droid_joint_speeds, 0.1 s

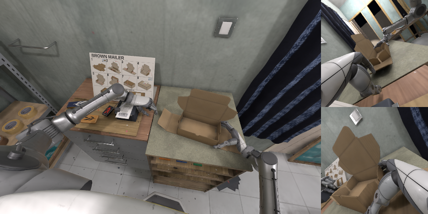R joints -4 13 6 104 84 -56 4, 537 -182 900, 7 95 -30, 99 -3 12, 104, tips 8 -19 129, 27 131 122, 7 128 125, -11 128 120. L joints 22 48 -28 102 101 -57 -59, 562 193 921, 7 -39 -92, -15 91 -39, 25, tips 14 -22 134, 16 -79 135, 7 -47 80, -11 -43 71. Torso joints 846. Base. Head 15 50. Camera 128 21 1540, 62 17 -77, 26 -97 0

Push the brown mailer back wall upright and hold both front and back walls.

[0.00, 0.00, 0.00, 0.00, 0.00, 0.00, 0.00, 0.00, 0.000, 0.000, 0.000, 0.000, 0.000, 0.000, 0.000, 0.000, 0.000, 0.000, 0.000, 0.000, 0.00, 0.00, 0.00, 0.00, 0.00, 0.00, 0.00, 0.76, 0.000, 0.000, 0.000, 0.000, 0.000, 0.000, 0.000, 0.000, 0.000, 0.000, 0.000, 0.000, 0.000, 0.000, 0.000, 0.00, 0.00, 0.00]
